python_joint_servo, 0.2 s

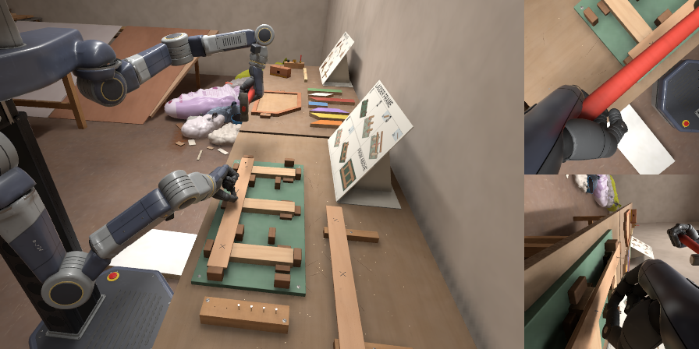R joints 3 23 -27 101 49 -67 -91, 492 74 53, 68 33 -66, -32 94 14, 0, tips 17 41 105, 20 52 108, 7 45 65, -10 42 57, -21 41 52. L joints 58 101 -86 49 107 -114 -9, 435 433 193, -75 -12 -65, -65 21 73, 0, tips 35 -65 102, 21 -42 64, 5 -40 64, -10 -37 60, -22 -34 57. Torso joints 458. Base. Camera 616 -606 573, -7 83 -55, 99 10 3
right.servo_j([0.051, 0.401, -0.479, 1.757, 0.859, -1.176, -1.582])
right.gripper.move(0.000)
right.move_thumb(0.017, 0.041, 0.105)
right.move_index(0.020, 0.052, 0.108)
right.move_middle(0.007, 0.045, 0.065)
right.move_ring(-0.010, 0.042, 0.057)
right.move_little(-0.021, 0.041, 0.052)
left.servo_j([1.013, 1.764, -1.493, 0.849, 1.872, -1.991, -0.165])
left.gripper.move(0.000)
left.move_thumb(0.035, -0.065, 0.102)
left.move_index(0.021, -0.042, 0.064)
left.move_middle(0.005, -0.040, 0.064)
left.move_ring(-0.010, -0.037, 0.060)
left.move_little(-0.022, -0.034, 0.057)
torso.move(0.458)
base.move(0.000, 0.000, 0.000)

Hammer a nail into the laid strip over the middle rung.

right.servo_j([0.028, 0.497, -0.469, 1.702, 0.870, -1.286, -1.427])
right.move_thumb(0.018, 0.044, 0.104)
right.move_index(0.020, 0.048, 0.106)
right.move_ring(-0.010, 0.043, 0.058)
left.servo_j([1.018, 1.761, -1.485, 0.844, 1.882, -1.993, -0.171])
left.move_thumb(0.034, -0.066, 0.102)
left.move_index(0.020, -0.043, 0.061)
left.move_middle(0.005, -0.042, 0.062)
left.move_ring(-0.011, -0.043, 0.052)
left.move_little(-0.023, -0.041, 0.048)
